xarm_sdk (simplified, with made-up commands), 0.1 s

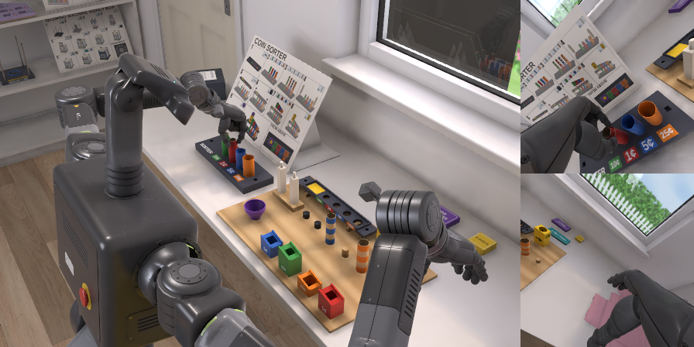R 418 -395 274, 0 0 -100, 100 0 0, 96, tips 15 -12 123, 21 106 124, 4 106 125, -13 107 122, -28 104 102. L 521 474 92, 1 4 -100, -100 1 -1, 11, tips 15 -28 124, 16 -64 126, 7 -45 63, -10 -43 56, -22 -42 51. Base. Camera -201 -881 985, 43 72 -55, 85 -53 -3
right.set_servo_cartesian([418.1, -394.9, 274.0, -179.9, 0.0, 90.0])
right.set_gripper_position(850)
right.move_thumb(15.0, -12.0, 123.1)
right.move_index(21.1, 105.6, 124.2)
right.move_middle(4.0, 106.3, 125.3)
right.move_ring(-12.5, 106.7, 121.6)
right.move_little(-28.1, 104.4, 102.2)
left.set_servo_cartesian([521.1, 474.5, 91.9, -179.4, 2.4, -90.4])
left.set_gripper_position(100)
left.move_thumb(15.3, -27.9, 124.1)
left.move_index(15.6, -63.5, 125.5)
left.move_middle(6.8, -44.9, 62.7)
left.move_ring(-9.9, -43.2, 55.7)
left.move_little(-22.0, -41.8, 51.2)
base.move(0.0, 0.0, 0.0)

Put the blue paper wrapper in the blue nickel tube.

right.set_servo_cartesian([418.1, -394.8, 274.2, -179.9, 0.0, 90.0])
left.set_servo_cartesian([521.7, 471.9, 111.8, -179.4, 2.4, -90.4])
left.set_gripper_position(231)
left.move_thumb(15.3, -16.9, 124.1)
left.move_index(15.6, -75.5, 125.6)
left.move_middle(6.8, -43.9, 66.7)
left.move_ring(-9.9, -41.2, 59.7)
left.move_little(-22.0, -40.8, 54.2)
base.move(0.1, -0.1, 0.0)
